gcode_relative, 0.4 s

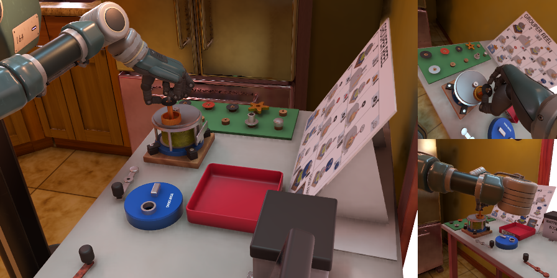R 463 -128 141, -2 8 -100, 95 30 0, 17, tips 17 24 107, 18 68 108, 6 44 65, -10 42 58, -22 41 53. Base. Camera 640 -951 554, -10 85 -52, 99 8 -6

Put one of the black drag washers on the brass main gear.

G91 G1 X0.0 Y0.5 Z-4.6 A0.0 B0.0 C0.0 S2.3
